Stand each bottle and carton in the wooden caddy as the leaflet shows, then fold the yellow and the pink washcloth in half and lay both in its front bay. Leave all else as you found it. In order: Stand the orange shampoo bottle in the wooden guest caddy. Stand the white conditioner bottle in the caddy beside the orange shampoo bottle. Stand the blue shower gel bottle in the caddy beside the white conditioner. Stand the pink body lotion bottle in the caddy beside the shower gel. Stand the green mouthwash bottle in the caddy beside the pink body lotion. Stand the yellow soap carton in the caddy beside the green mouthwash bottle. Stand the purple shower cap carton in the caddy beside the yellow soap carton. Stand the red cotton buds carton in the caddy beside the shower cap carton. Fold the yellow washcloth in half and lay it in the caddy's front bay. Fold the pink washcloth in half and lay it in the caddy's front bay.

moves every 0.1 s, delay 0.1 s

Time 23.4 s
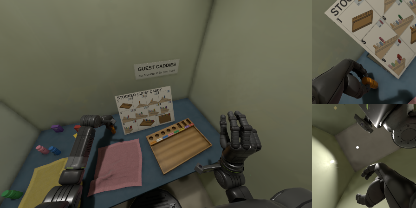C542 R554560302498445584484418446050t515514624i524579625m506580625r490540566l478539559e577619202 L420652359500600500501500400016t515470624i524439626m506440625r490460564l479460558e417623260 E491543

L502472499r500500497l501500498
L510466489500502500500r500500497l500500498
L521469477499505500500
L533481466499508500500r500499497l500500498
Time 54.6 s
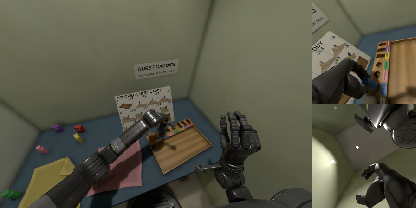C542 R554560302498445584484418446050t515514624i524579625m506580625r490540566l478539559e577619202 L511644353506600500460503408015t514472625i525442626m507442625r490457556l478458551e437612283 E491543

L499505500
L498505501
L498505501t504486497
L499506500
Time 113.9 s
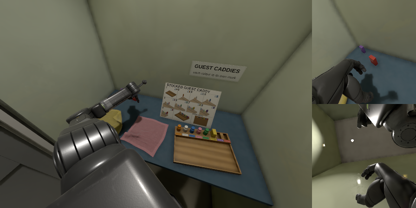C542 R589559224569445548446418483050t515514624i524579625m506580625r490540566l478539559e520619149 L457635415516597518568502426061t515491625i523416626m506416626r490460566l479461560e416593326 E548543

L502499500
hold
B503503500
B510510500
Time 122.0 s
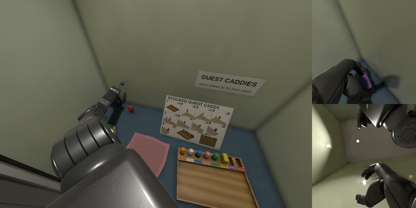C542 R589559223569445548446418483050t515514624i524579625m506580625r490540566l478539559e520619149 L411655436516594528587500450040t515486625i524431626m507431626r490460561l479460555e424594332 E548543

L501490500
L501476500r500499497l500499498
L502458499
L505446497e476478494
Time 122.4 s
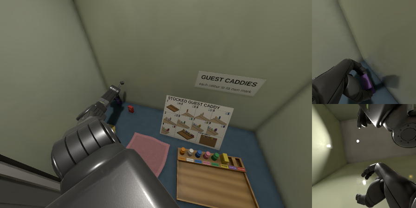C542 R589559223569445548446418483050t515514624i524579625m506580625r490540566l478539559e520619149 L411652436516594529587500450040t515486625i523431626m507431626r490460559l479460553e423593331 E548543

L514447488501502500500r499499499l500499498e473483488
L527457477503504500500
L537475465504506499500
L543489458505507499500t500489499m499505498r500499499
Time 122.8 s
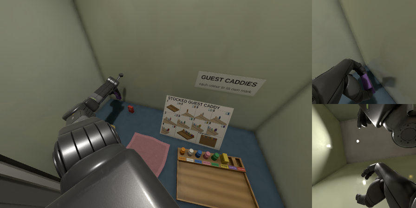C542 R590559223569445548446418483050t515514624i524579625m506580625r490540566l478539559e520619149 L415634432517594530586501448040t515486625i523431626m507431626r490458557l478459551e413588327 E548543

L545497456505507499500
L546501455505507499500e491521465
L546502455505507499500e493518468
L547503455505508498500e495517469
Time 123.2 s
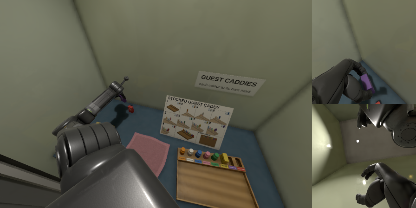C542 R590559224569445548446418483050t515514624i524579625m506580625r490540566l478539559e520619149 L431631416521591535581504441040t515486625i523431626m506431625r490458556l478459551e408596314 E548543

L548503455505508498500e498517471
L547502456505508498500e500516473
L547503455505507499500e501514475
L547502456505507499500e502514477
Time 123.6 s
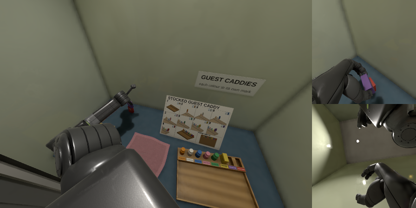C542 R589559224569445548446418483050t515514624i524579625m506580625r490540566l478539559e520619149 L450632398526588539574508433040t515486625i523431626m506431625r490458556l478459551e407603301 E548543

L547502456505508499500e504513479
L547502456505508499500e505514480
L546502456505508499500e507514482
L547502456505508498500e509514483
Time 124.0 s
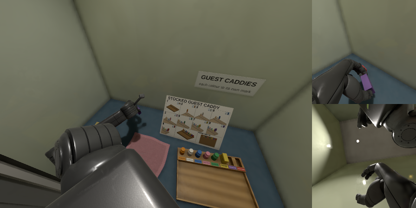C542 R589559224569445548446418483050t515514624i524579625m506580625r490540566l478539559e520619149 L467632381531585543568512427040t515486625i523431626m506431625r490458556l478459551e409608294 E548543

L547502457505508498500e512515485
L548501458504508499500e515516488
L549501459503508500500e519518492
L551500461503509500500e524519495
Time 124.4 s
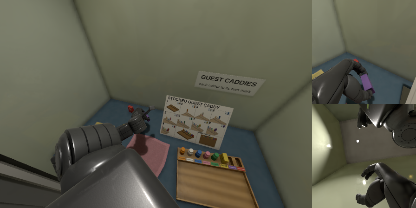C542 R589559224569445548446418483050t515514624i524579625m506580625r490540566l478539559e520619149 L485633365537582545560516422040t515486625i523431626m506431625r490458556l478459551e415615289 E548543

L552500463502509500500e528521497
L553499466501509501500e533522499
L554498468499510502500e538522502
L556498470499511502500e542521503
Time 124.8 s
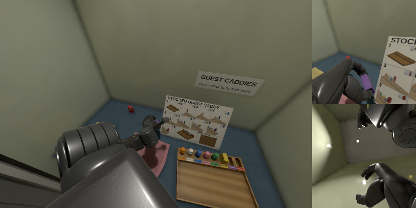C542 R589559224569445548446418483050t515514624i524579625m506580625r490540566l478539559e519619149 L502633352540581543552518417040t515486625i523431626m506431625r490458556l478459551e423621289 E548543

L557497473498511502500e547520504
L558497475497511503500e551518505
L559496477496511504500e554515506
L559496478496512504500e556511506
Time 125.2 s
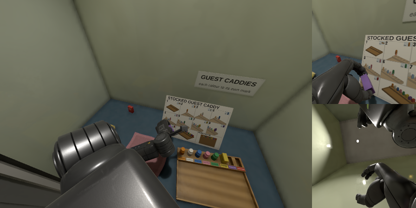C542 R589559224569445548446418483050t515514624i524579625m506580625r490540566l478539559e519619149 L523632341543583536540518410040t515486625i523431626m506431625r490458556l478459551e441629290 E548543

L560495479495512504500e556508505
L560495479495512504500e556504503
L559495479495512504500e556500502
L559496479496512504500e554497501
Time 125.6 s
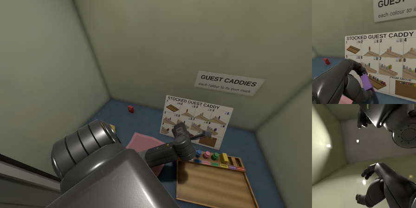C542 R589559224569445548446418483050t515514624i524579625m506580625r490540566l478539559e519619149 L545631332543587524525514404040t515486625i523431626m506431625r490458556l478459551e463633292 E548543

L559496479496511504500e553494500
L560496479496511504500e553490499
L559495479495511504500e551487500
L559496479495512504500e548482512
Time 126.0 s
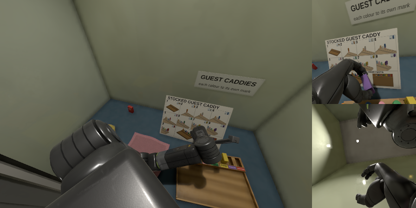C542 R589559224569445548446418483050t515514624i524579625m506580625r490540566l478539559e519619149 L567629323540590514510511401040t515486625i523431626m506431625r490458556l478459551e483631292 E548543

L559496479495512504500e547476524
L558496480496512504500e546470530
L555501482496511504500e542467529
L550510483496510503500e535468525
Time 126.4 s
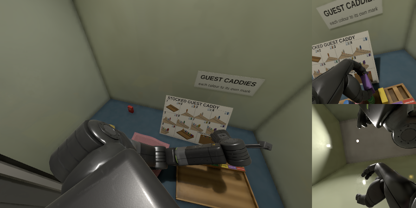C542 R589559224569445548446418483050t515514624i524579625m506580625r490540566l478539559e518619149 L592628313535593502492505400040t515486625i523431626m506431625r490458556l478459551e505619301 E548543

L540522487496507503500e525473521
L526532492497505501500e513482517
L514537496498503500500e503490514
L504536500e498496512
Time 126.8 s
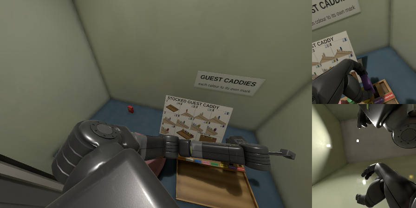C542 R589560224569445548446417483050t515514624i524579625m506580625r490540566l478539559e518619149 L605635308532595496484501401040t515486625i523431626m506431625r490458556l478459551e512612306 E548543

L500527501e497498508
L499514502
hold
hold
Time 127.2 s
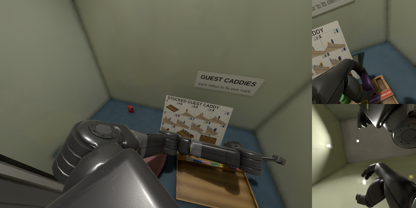C542 R589560224569445548446418483050t515514624i524579625m506580625r490540566l478539559e518619149 L607646308532595494483500402040t515486625i523431626m506431625r490458556l478459551e512610310 E548543

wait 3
L499500502
L498500502t499489499r500499500
hold
hold
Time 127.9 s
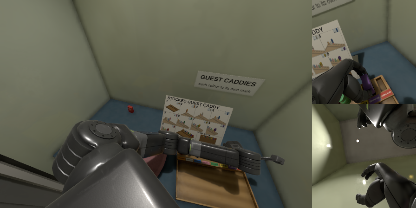C542 R589560224569445548446418483050t515514624i524579625m506580625r490540566l478539559e518619149 L606646308532594494483500402040t514486625i523431626m506431625r490457556l478459551e511610310 E548543

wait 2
L500500501500500501500
L501500500
L501501500499501502500
L501501500499501502500t502489499
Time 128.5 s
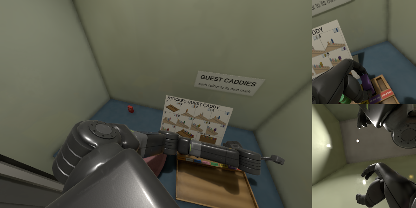C542 R589560224569445548446418483050t515514624i524579625m506580625r490540566l478539559e518619149 L606646308531595494483500402040t514486625i523431626m506431625r490457556l478459551e511610310 E548543

L501502500
L500502500
L500502501
L499503501
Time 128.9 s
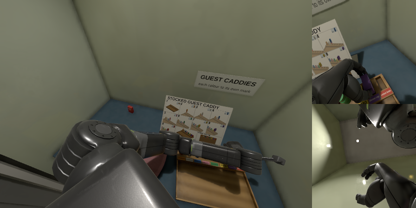C542 R589560224569445548446418483050t515514624i524579625m506580625r490540566l478539559e518619149 L606647308530595493482499402040t515486625i523431626m506431625r490457556l478459551e512610309 E548543

L499503501
L499503501
L500503501
L500505501
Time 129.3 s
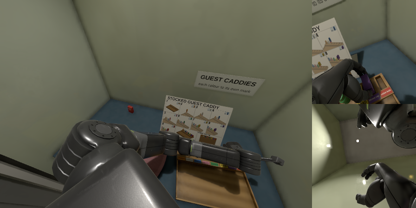C542 R589560224569445548446418483050t515514624i524579625m506580625r490540566l478539559e518619149 L606648308530595493482499402040t515486625i523431626m506431625r490457556l478459551e512610309 E548543

L500506501
L499499501
L500495501
hold
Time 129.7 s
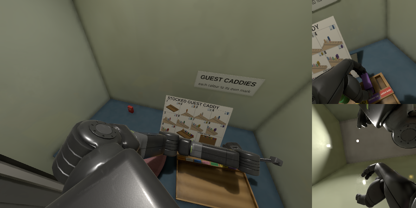C542 R589560224569445548446418483050t515514624i524579625m506580625r490540566l478539559e518619149 L606649307530595493482499402040t515486625i523431626m506431625r490457556l478459551e512611309 E548543

hold
Lt499489499m501505499
hold
L500498501
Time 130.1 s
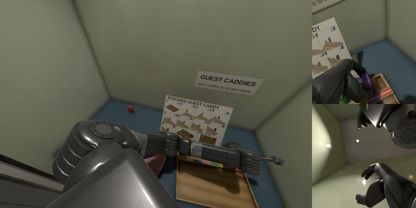C542 R589560224569445548446418483050t515514624i524579625m506580625r490540566l478539559e518619149 L607648308530595493482499402040t515486625i523431626m506431625r490457556l478459551e512611309 E548543

L499494501
L499491501
hold
hold
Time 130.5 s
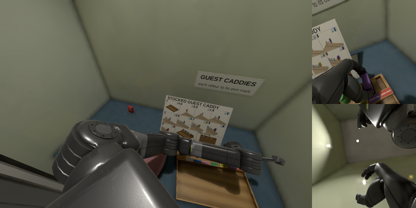C542 R589560224569445548446418483050t515514624i524579625m506580625r490540566l478539559e518619149 L606646308530595493482499402040t514486625i523431626m507431626r490457556l478459551e512610309 E548543

hold
Lt502489499m499506498
L500500501500499499500
hold
L499501501500499498500
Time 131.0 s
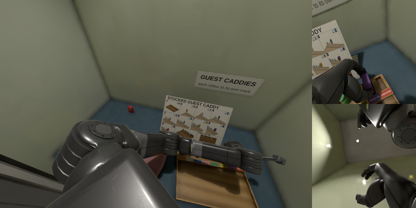C542 R589560224569445548446418483050t515514624i524579625m506580625r490540566l478539559e518619149 L606646308530595494482499402040t515486625i523431626m506431625r490457556l478459551e512610309 E548543

L499501501
L498501501500499498500
L499501501500499498500
L499501501499499498500
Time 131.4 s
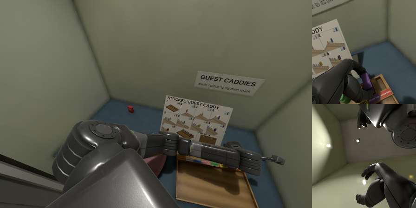C542 R589560224569445548446418483050t515514624i524579625m506580625r490540566l478539559e518619149 L606646308532595494483499401040t515486625i523431626m506431625r490457556l478459551e511611309 E548543

L499501501499499498500
hold
L499501501500499499500
L499502501
